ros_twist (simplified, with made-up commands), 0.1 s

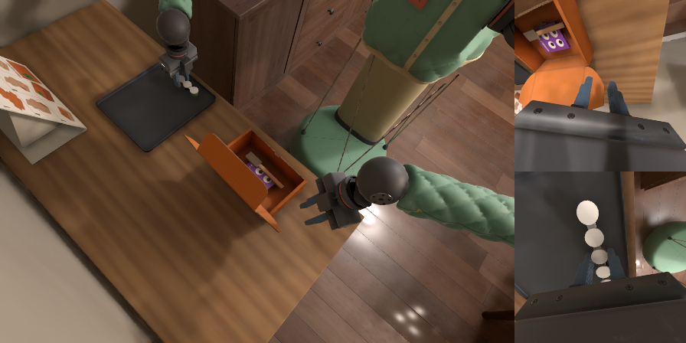R 661 -471 44, 0 0 -100, -100 0 0, 26. L 783 117 185, 30 -29 -91, 53 84 -9, 29. Base. Camera 1078 120 866, -38 -21 -90, -67 74 11

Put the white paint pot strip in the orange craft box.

right_twist: {linear: {x: 0.033, y: 0.191, z: 0.106}, angular: {x: 0.00, y: -0.01, z: -0.05}}
right_gripper: {position: 0.020}
left_twist: {linear: {x: 0.000, y: 0.000, z: 0.000}, angular: {x: 0.00, y: 0.00, z: 0.00}}
left_gripper: {position: 0.029}
cmd_vel: {linear: {x: 0.000, y: 0.000}, angular: {z: 0.00}}
